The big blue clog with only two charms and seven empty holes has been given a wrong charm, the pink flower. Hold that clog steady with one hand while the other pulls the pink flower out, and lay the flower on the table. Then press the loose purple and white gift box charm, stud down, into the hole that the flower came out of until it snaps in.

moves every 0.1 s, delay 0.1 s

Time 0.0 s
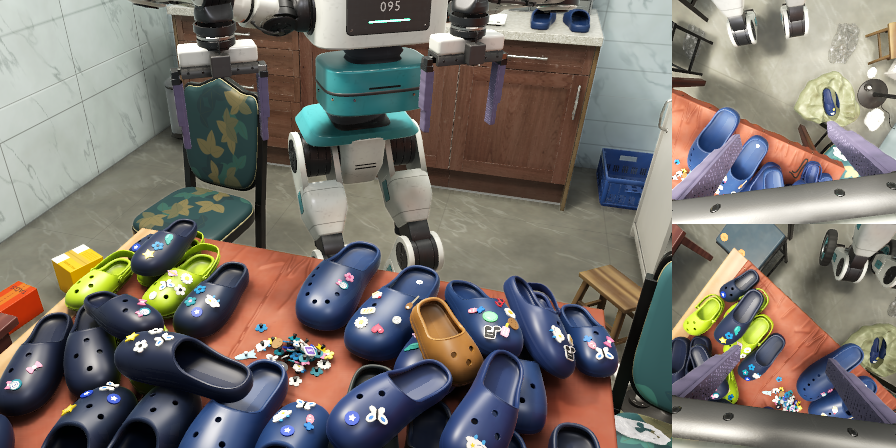C532 R450614500500600500596500527128e407556561 L559615521500600500596500527128e614561570

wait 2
R501500500500501499500
R502500500500503498500
R502499500500504497500
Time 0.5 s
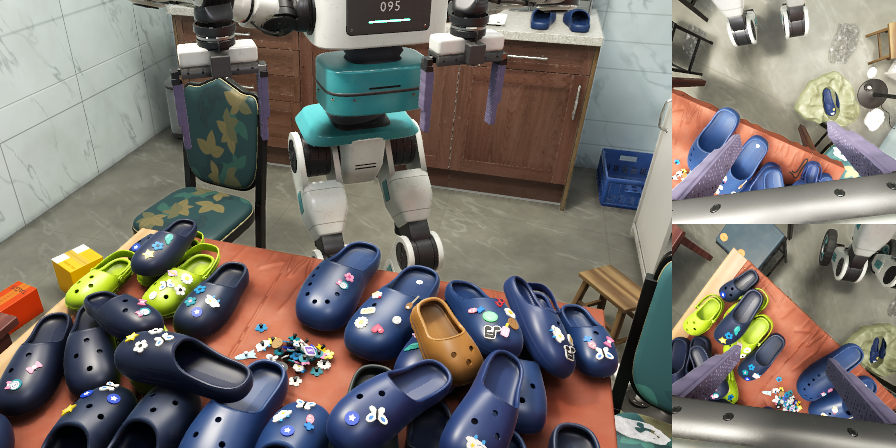C532 R450614500500600500596500527128e407556561 L559615521500600500596500527128e614561570

R503498501500506495500e496499506
R505498501500508493500
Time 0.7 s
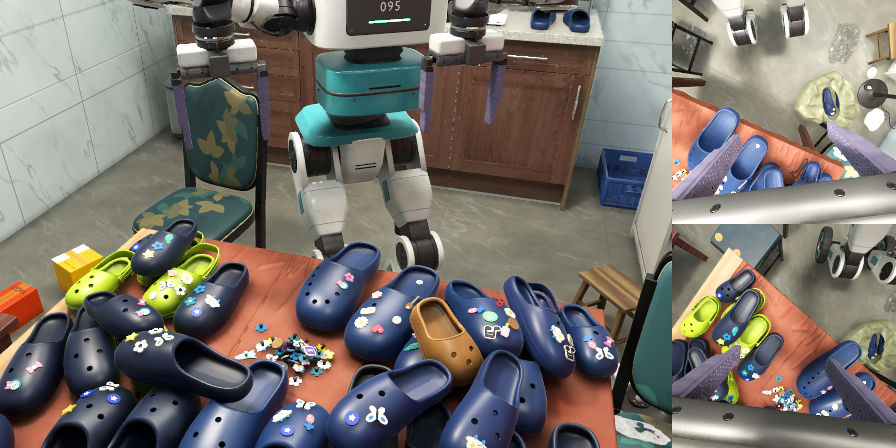C532 R450614500503600500597498524128e407556562 L559615521500600500596500527128e614561570

R506498501500509492500e494500508
R508497501500511491500e494500509
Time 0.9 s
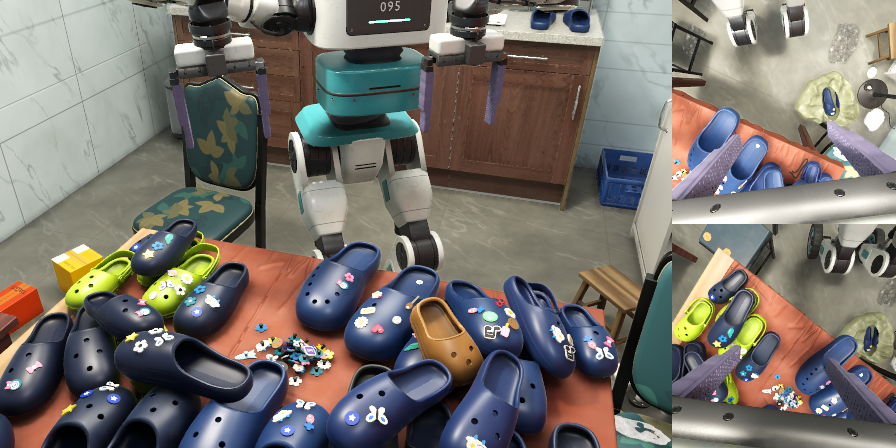C532 R451613500508600499598492518128e406556563 L559615521500600500596500527128e614561570

R510496501500513490500e493501510
R511495501501514488500e492504510
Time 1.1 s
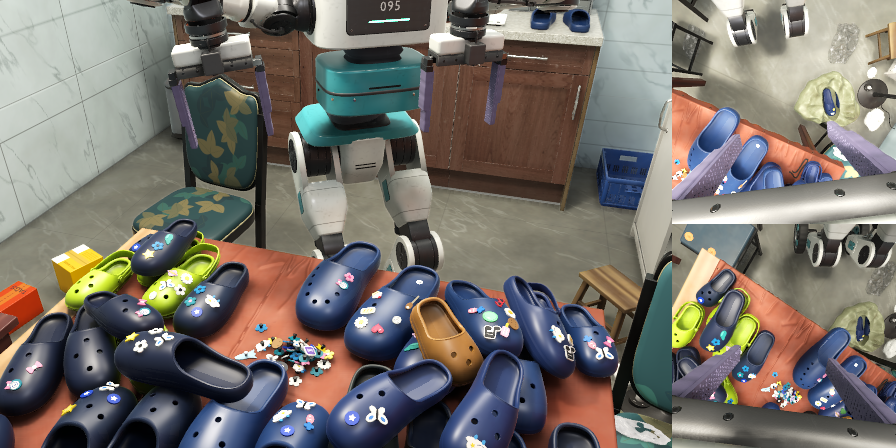C532 R452613500513599499599488512128e404556565 L559615521500600500596500527128e614561570

R512493500502516486500e492503511
R514492499502517484500e492503512
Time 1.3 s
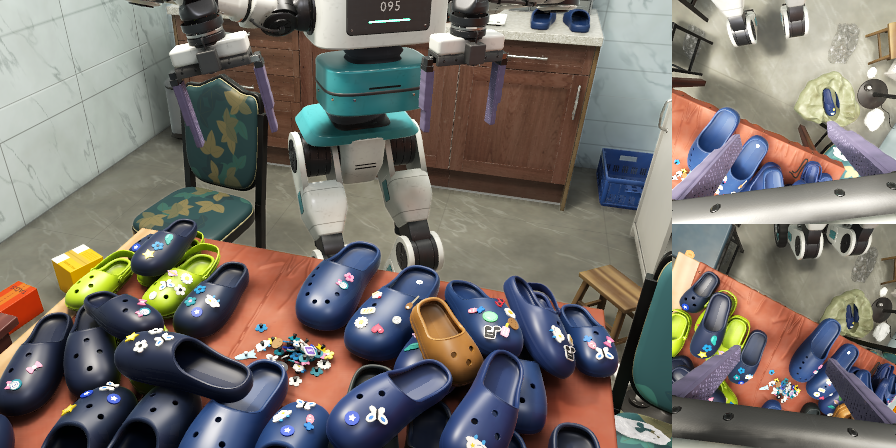C532 R455611500523597497597477499128e403556567 L559615521500600500596500527128e614560570

R516489498503518482500e491506513
R517486497505520480500e491508512
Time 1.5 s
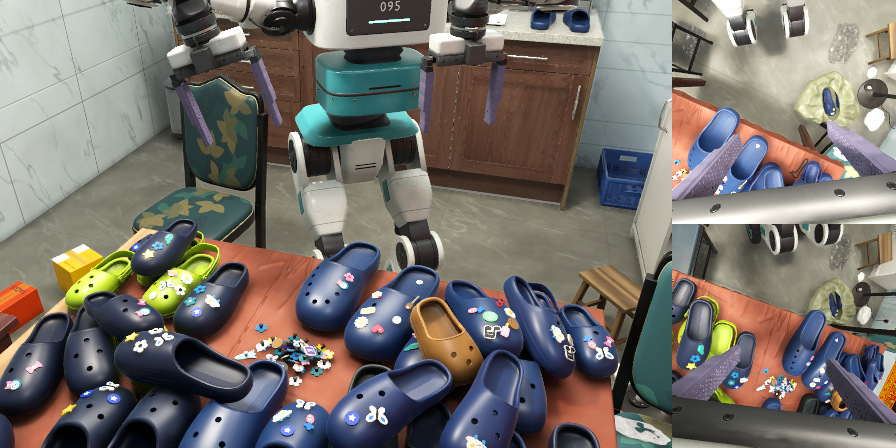C532 R458610500534594494593465486128e401557570 L559615521500600500596500527128e614561570

R518484495506521478500e491509512
R519481494508522477500e491511512
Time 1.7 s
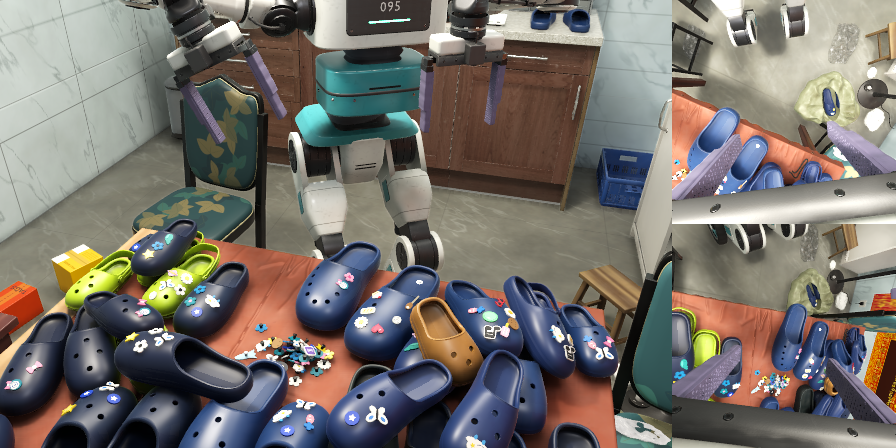C532 R462607499547588491583453471128e399559573 L559615521500600500596500527128e614561570

R519477493510522475500e492513511
R519473491511522473500e492515511
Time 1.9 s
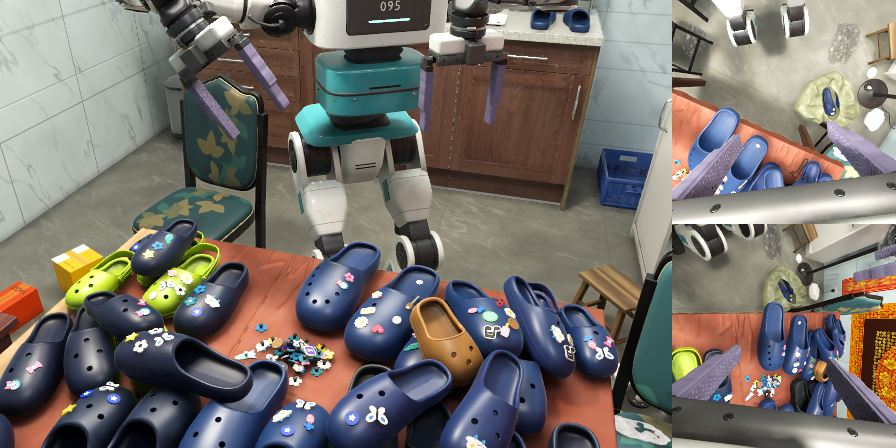C532 R466602498560579487567441455128e397561575 L559615521500600500596500527128e614560570

R518469489513522471500e493517509
R516466487516521469500e494518508
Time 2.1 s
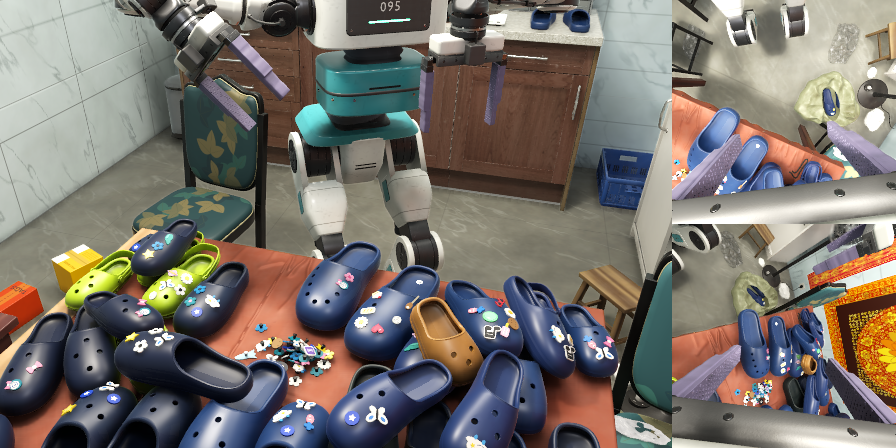C532 R470597496572567481545434440128e395564578 L559615521500600500596500527128e614561570

R514464485519520467500e495520506
R512462483521519465500e496523504
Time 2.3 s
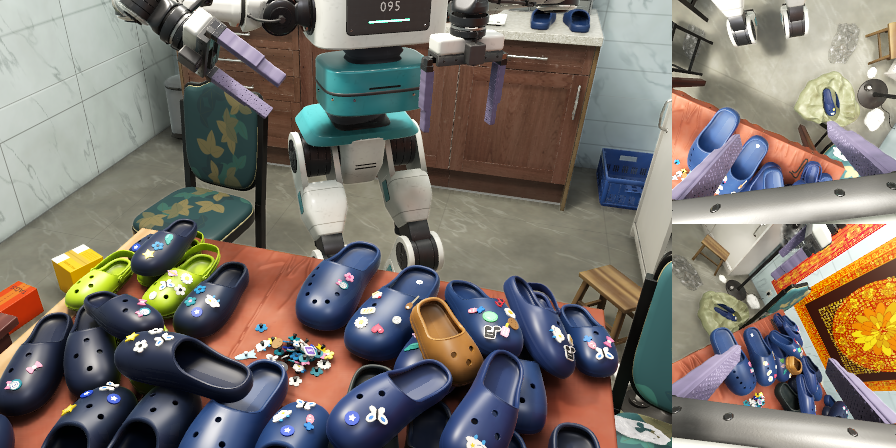C532 R474589493583551475518435427128e394568580 L559615521500600500596500527128e614561570

R509461482523517463500e497523501
R507460480526514462500
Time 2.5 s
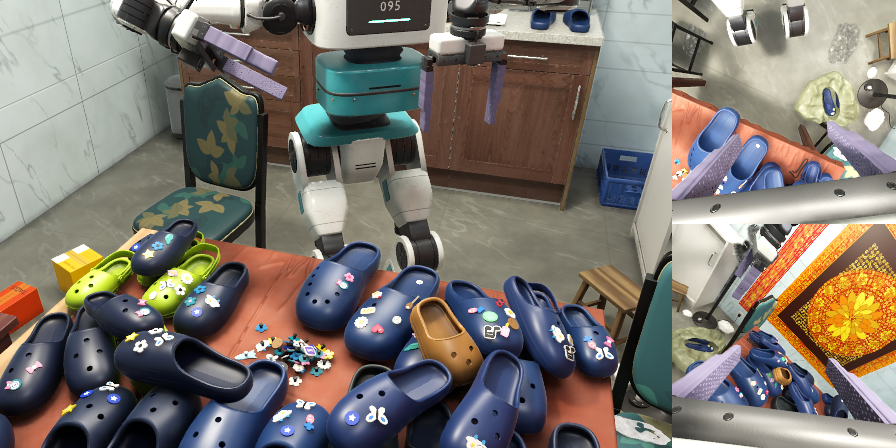C532 R477581489590532469490446416128e393573581 L559615521500600500596500527128e614560570

R504461478528511462500e501524495
R502464477530508461500e503522492
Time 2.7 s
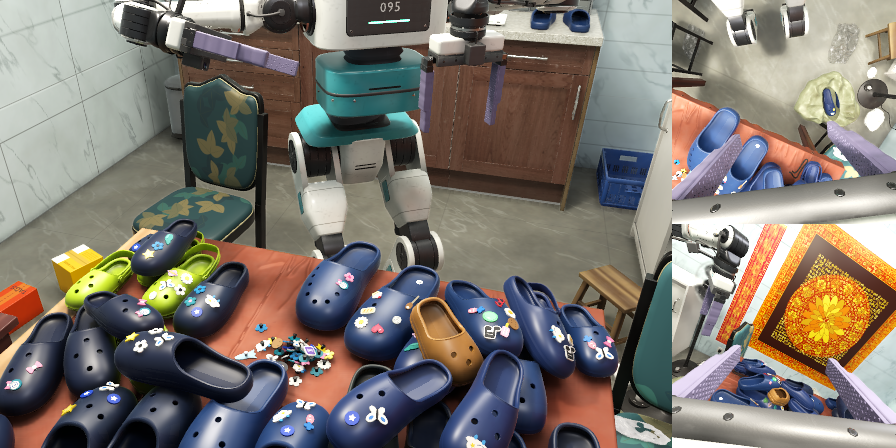C532 R478572485592511463468470410128e393577581 L559615521500600500596500527128e614561570

R503467475532506461500e505521490
R504472474534503461500e507520487
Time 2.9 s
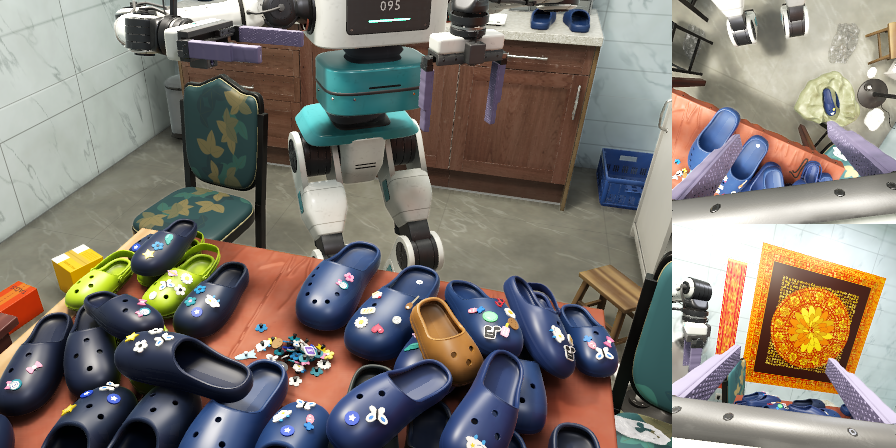C532 R478564480590493457457502410128e394582579 L559615521500600500596500527128e614560570

R506476473535499461500e509519485
R509483473536496462500e511516482
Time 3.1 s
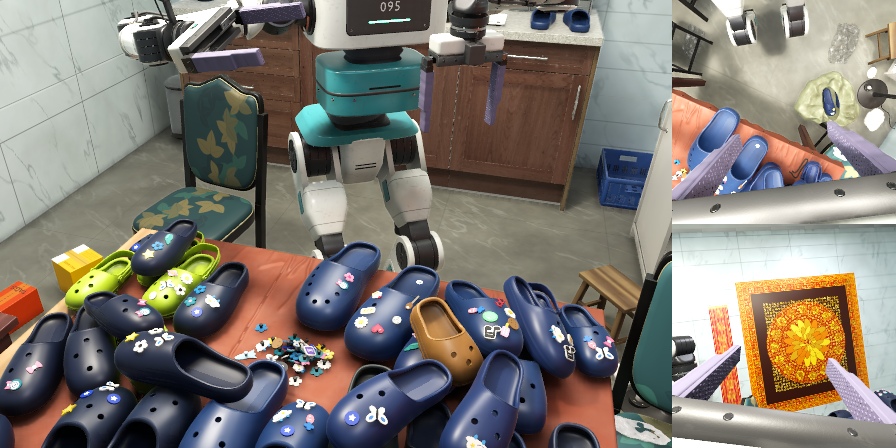C532 R479557474585478451461537416128e395586576 L559615521500600500596500527128e614561570

R515489473538494464500e513512479
R522494475539492466500e514508478
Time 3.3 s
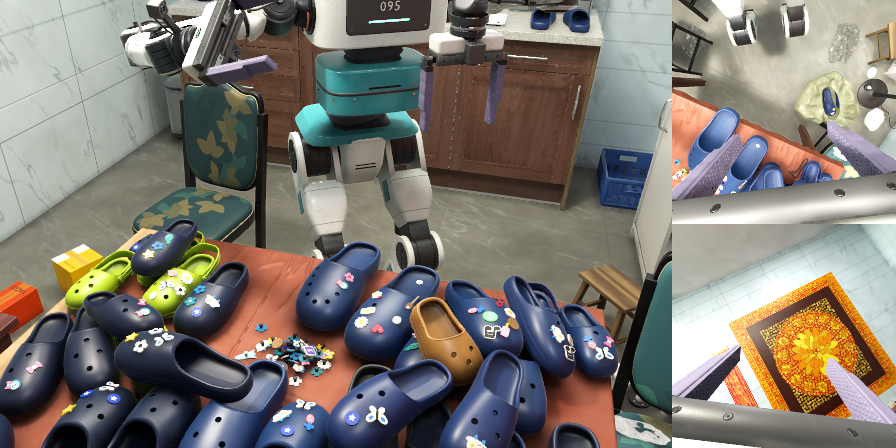C532 R481553468578468446480568430128e398590572 L559615521500600500596500527128e614560570

R529498478539490468500e516504476
R537503481540489471500e517499475
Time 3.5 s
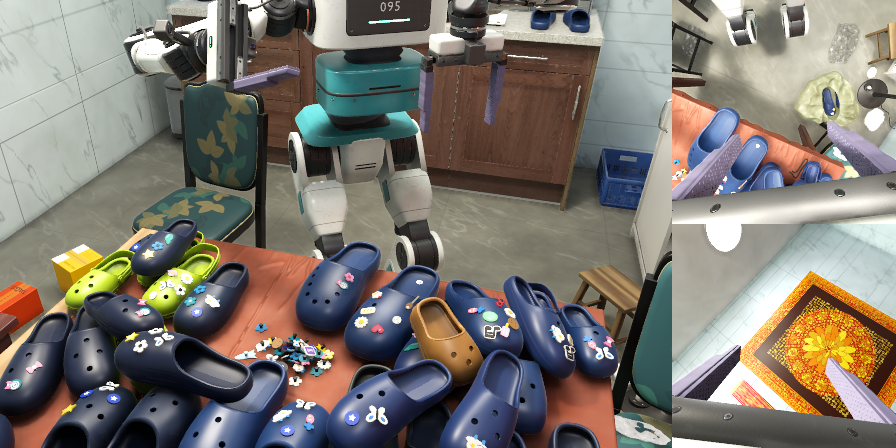C532 R484552464574465442498584446128e401592566 L559615521500600500596500527128e614561570

R543508485541488474500e518496475
R548512491541487476500e518492476
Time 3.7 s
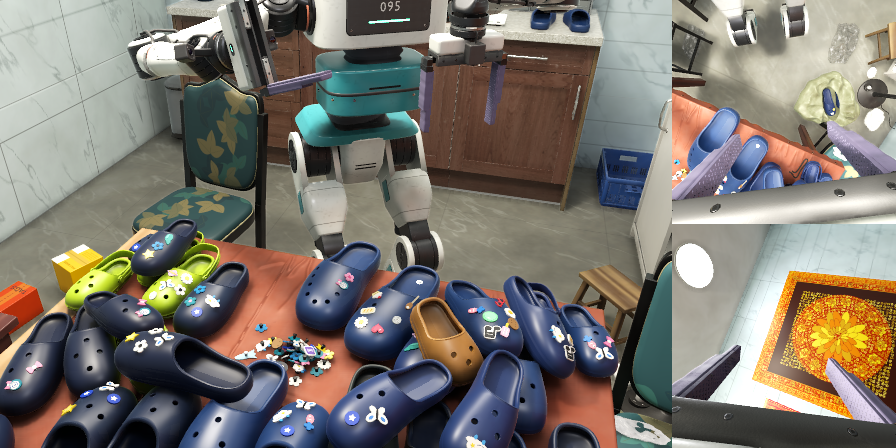C532 R494553458570466437529594482128e404592561 L559615521500600500596500527128e614561570

R552516497541488480500e518486477
R553519502541489484500e519484478
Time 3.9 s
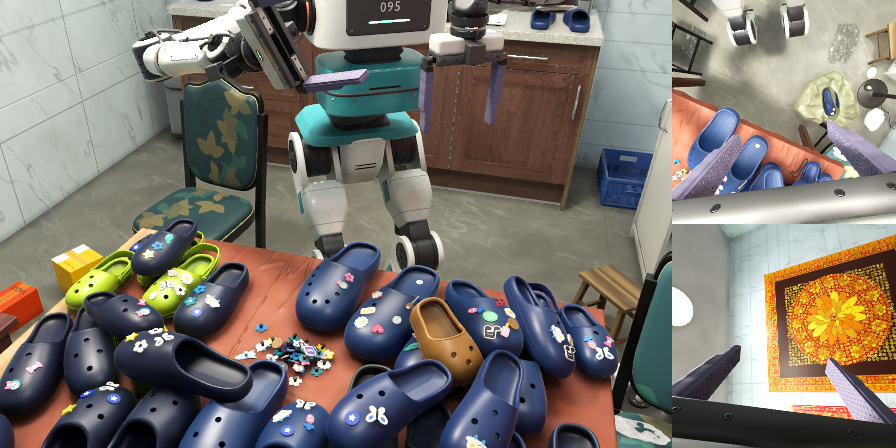C532 R504555456570473434547587515128e409590555 L559615521500600500596500527128e614561570

R549524506542492487500e519480480
R544533507543495491500e518474482
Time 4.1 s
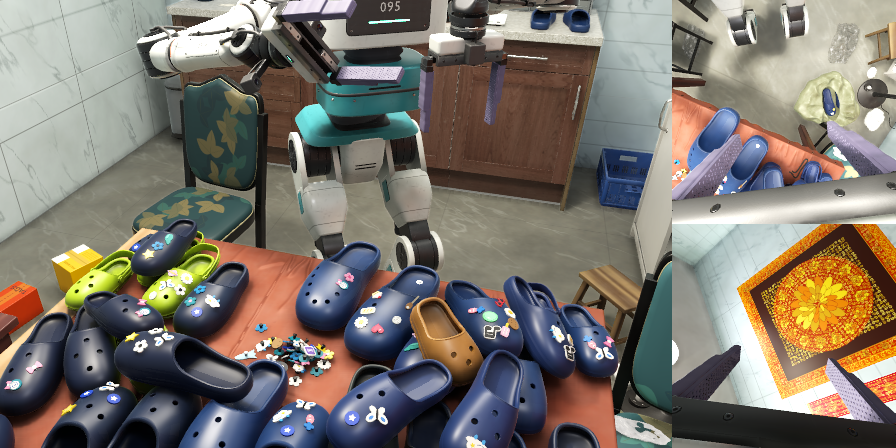C532 R516559456573484434555571544128e413587550 L559615521500600500596500527128e614561570

R536544503545500496500e520473482
R524554498543507503500e523475483 Le501499501
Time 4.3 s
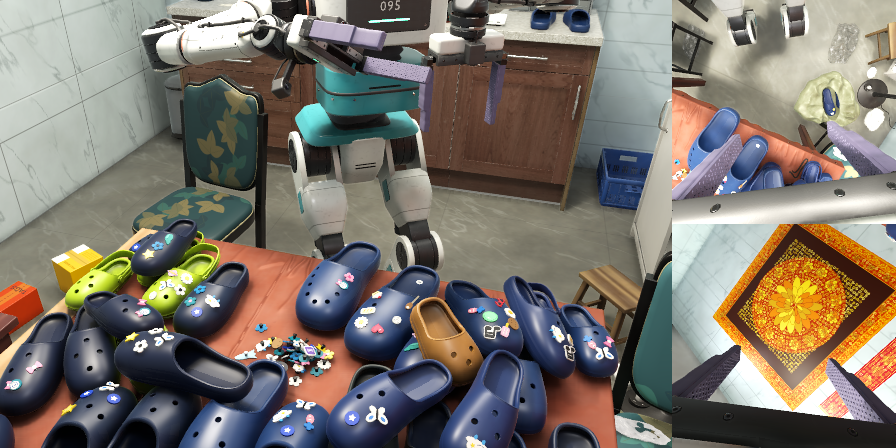C532 R526566457575500434558548566128e417582546 L559615521500600500596500527128e614560570

R511557495538512508500e524477485
R498556492532515512500e527481485
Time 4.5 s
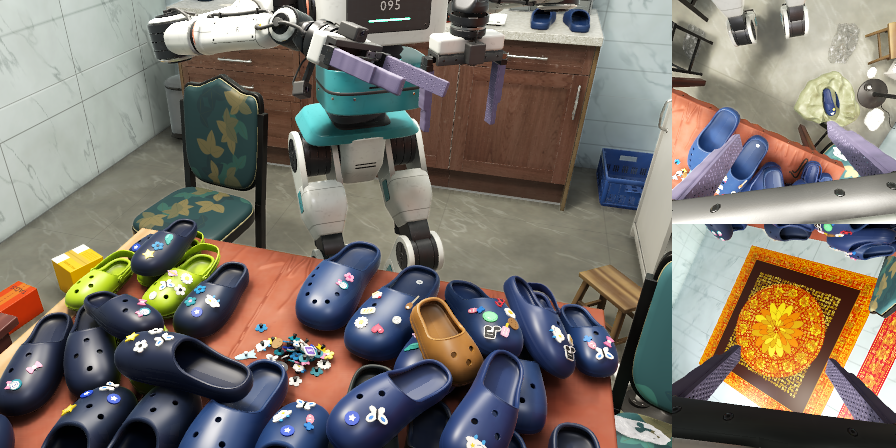C532 R532578457573523435561524576128e422576542 L559615521500600500596500527128e614560570

R489552492527516514500e526485487
R483546494522517515500e527487488
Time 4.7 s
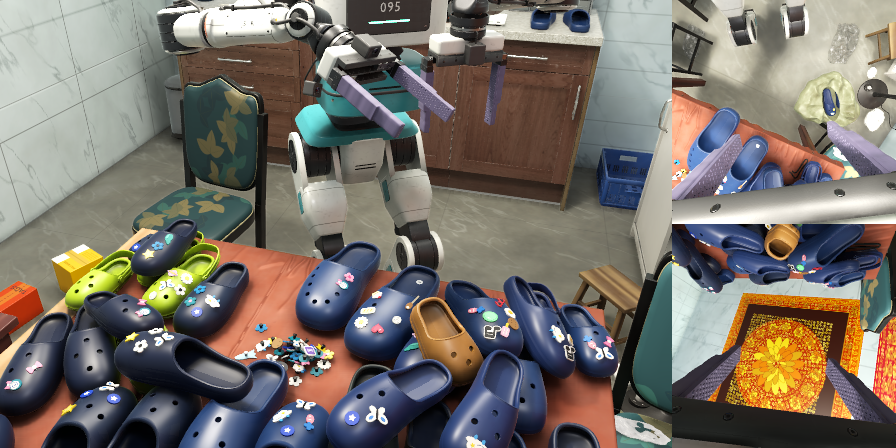C532 R532590455563544436568510573128e428572539 L559615521500600500596500527128e614560570

R478540496519518516500e528488489
R476533498517519516500
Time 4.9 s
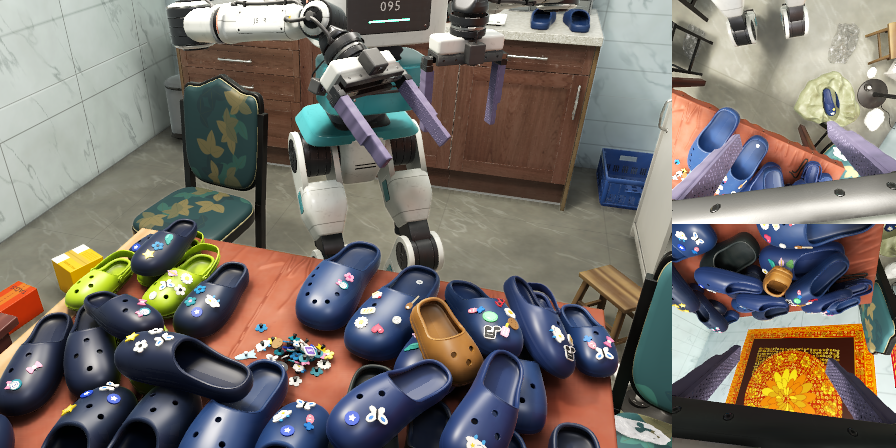C532 R528601454549562438576505565128e433569536 L559615521500600500596500527128e614560570

R474527501514519515500
R473520504512519515500
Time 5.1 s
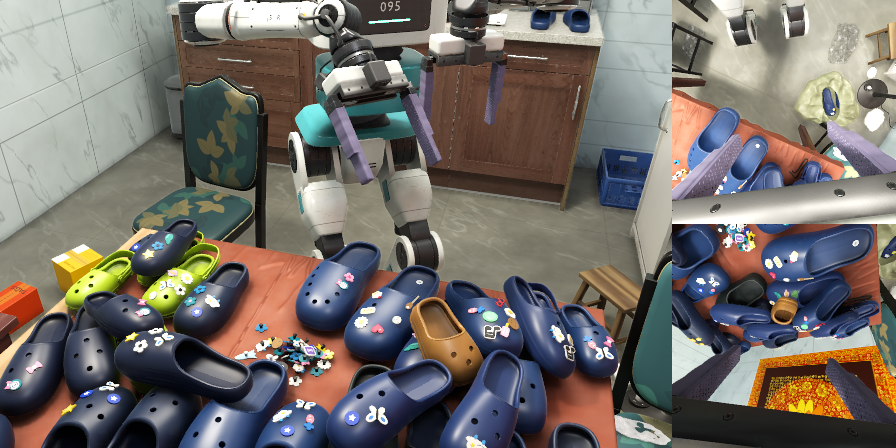C532 R523608453532574441584507554128e439567534 L559615521500600500596500527128e614560570

R473514507511518515500
R474508509509517514500
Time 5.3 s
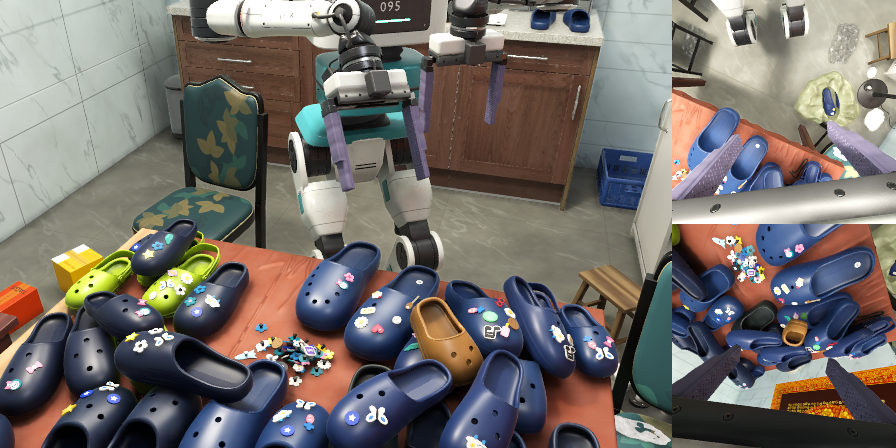C532 R517613454515582445590512543128e445565533 L559615521500600500596500527128e614560570

R475504511507517513500
R477500512506516513500
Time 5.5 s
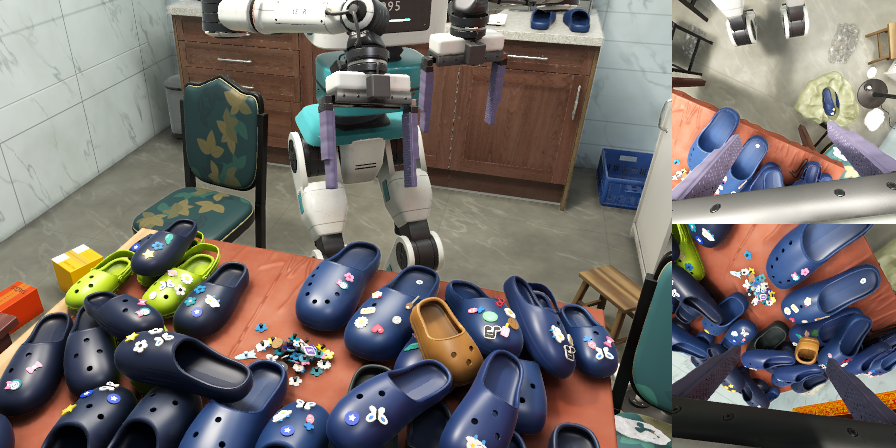C532 R513615456503586450592517534128e450563532 L559615521500600500596500527128e614560570

R479497512505515512500
R481495513504514511500
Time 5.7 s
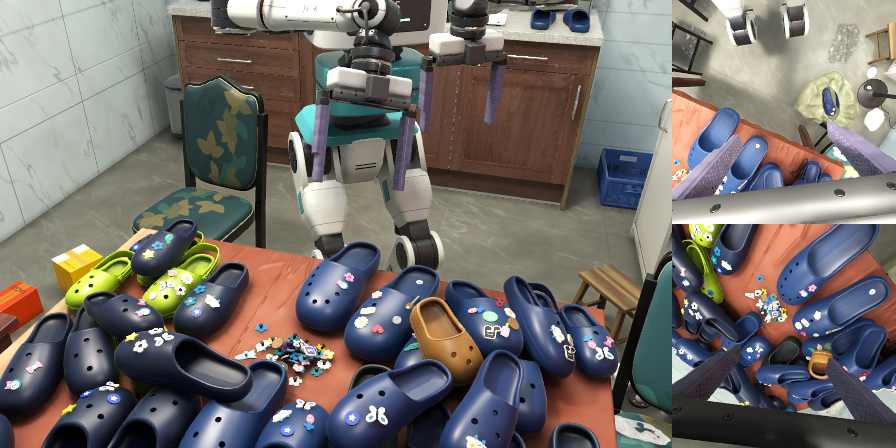C532 R506615459485588456594526521128e455561531 L559615521500600500596500527128e614560570

R483493513503513510500
R486492512502512509500
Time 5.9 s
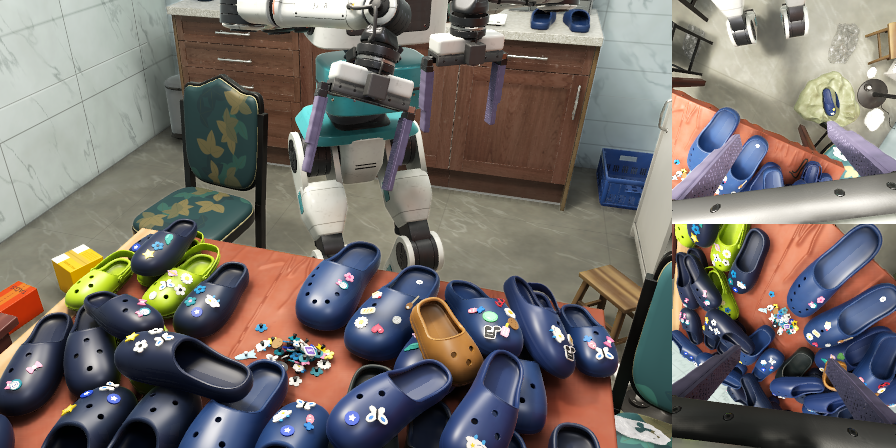C532 R502614462473588461593534512128e459560531 L559615521500600500596500527128e614560570

R488491511502510508500
R490492510502509507500
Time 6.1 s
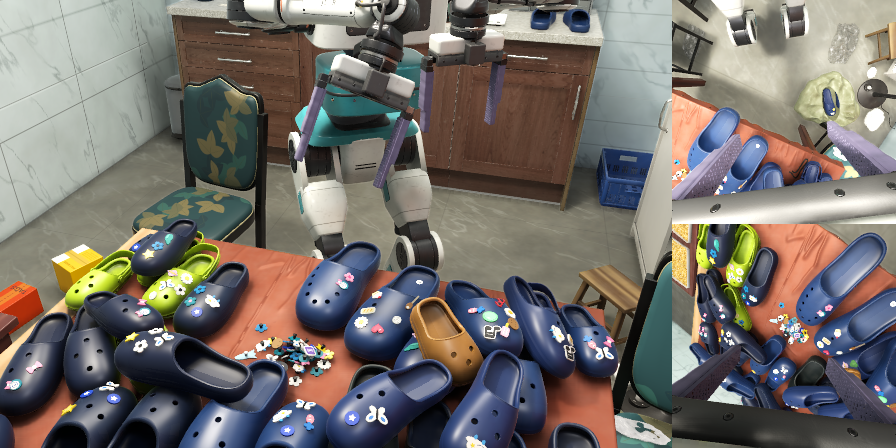C532 R499612465464586465592540504128e462559531 L559615521500600500596500527128e614560570

R492493510501508506500
R494494508501506505500
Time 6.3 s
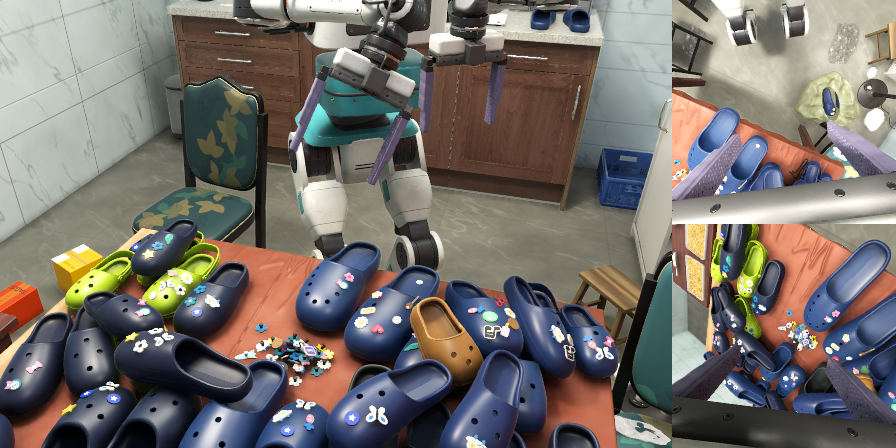C532 R497610467457585469589545498128e465558531 L559615521500600500596500527128e614560570

R495494506501504504500
R496496504500503503500
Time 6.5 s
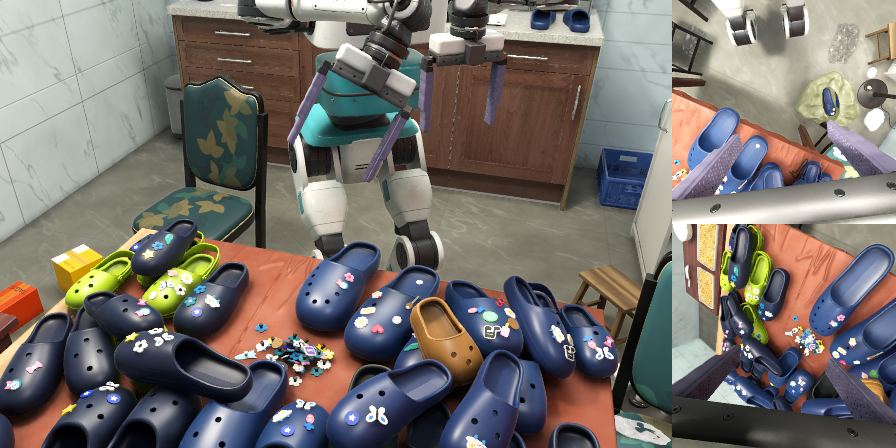C532 R495609469452583472587548494128e467557531 L559615521500600500596500527128e614560570

R498498503
R500499501500501500500
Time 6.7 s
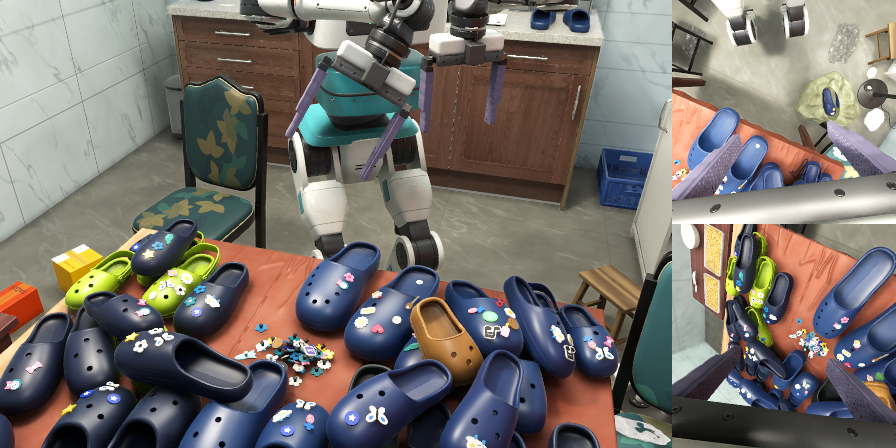C532 R494608470450582473586550492128e467557531 L559615521500600500596500527128e614560570

hold
hold
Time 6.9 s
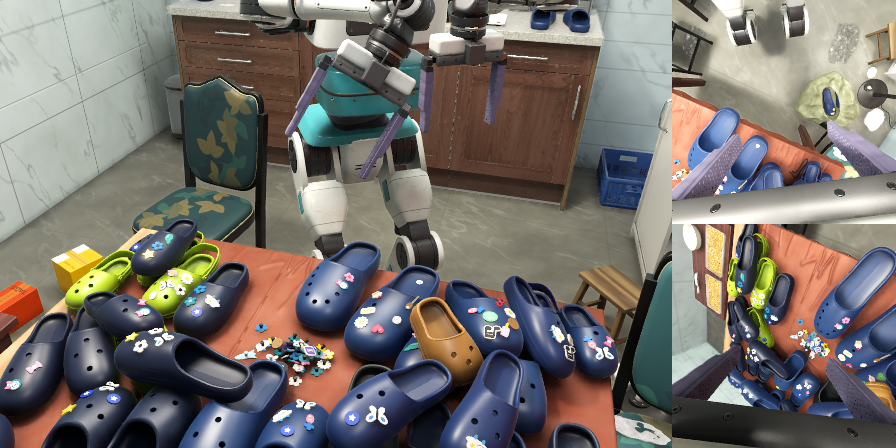C532 R494607470449582474586550491128e467557532 L559615521500600500596500527128e614560570

hold
hold
R500503500 L500503500
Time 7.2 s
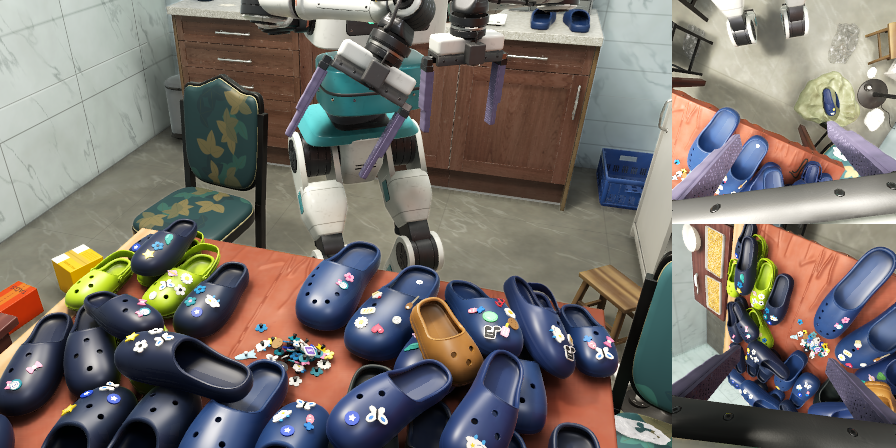C532 R494607470449582474586550491128e468557532 L559615521500600500596500527128e614560570

R500509500e500510500 L500508500e500509500
R500515500e500517500 L500515500e500517500
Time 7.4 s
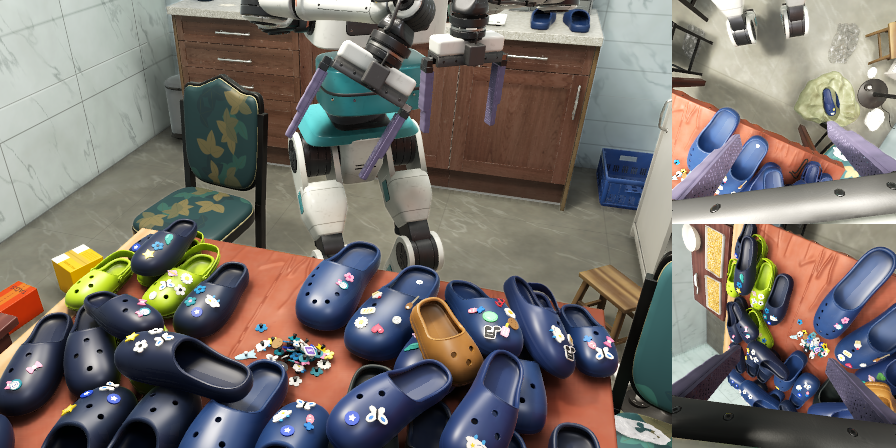C532 R494608470449582474586550491128e468557531 L559616521500600500596500527128e614560570

R500520500e501521500 L500520500e500521500
R500524500e500523499 L500524500e500523500
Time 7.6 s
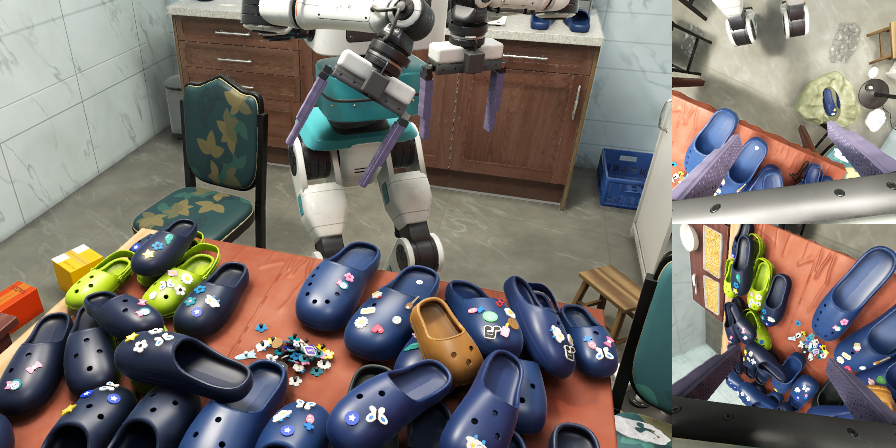C532 R494612470449582474586550491128e468561531 L559620521500600500596500527128e614564570

R500527500e500525499 L500527500e501525500
R500526500e500524499 L500526500e501524500
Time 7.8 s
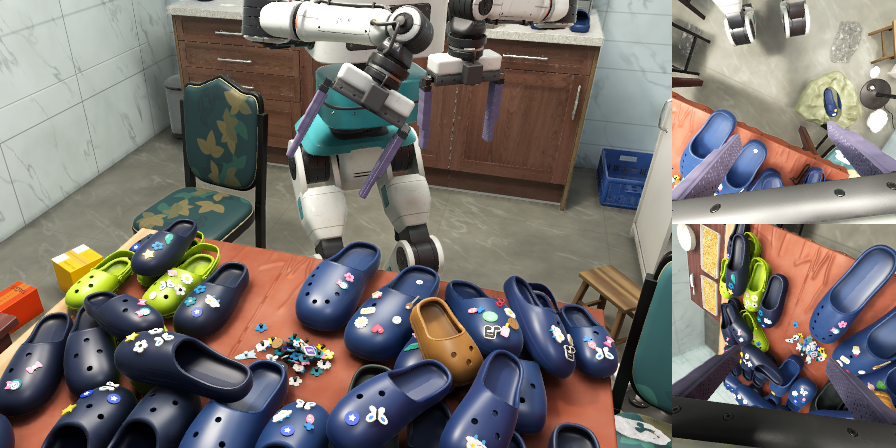C532 R494618470449582474586550491128e468566531 L559626521500600500596500527128e614569570

R500522500e500522500 L500522500e500522500
R500521500e500522500 L500521500e500522500
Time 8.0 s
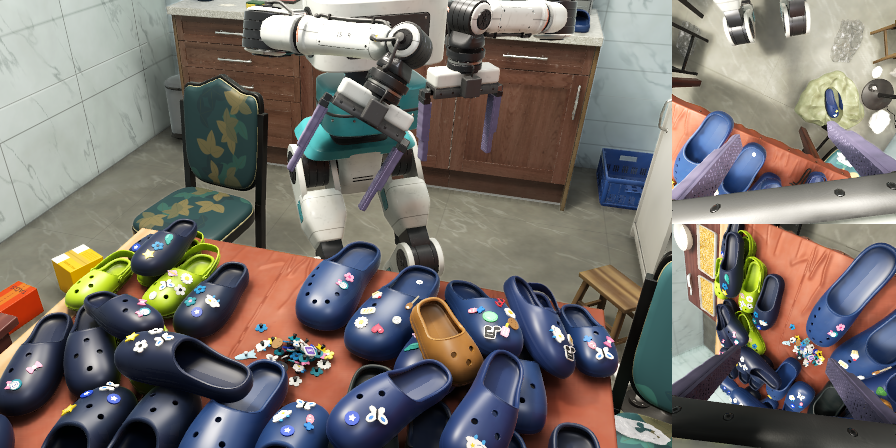C532 R494624470449582474586550491128e467572531 L559632521500600500596500527128e614575570

R500521500e500521500 L500521500e500521500
R500521500e500521500 L500521500e500520500
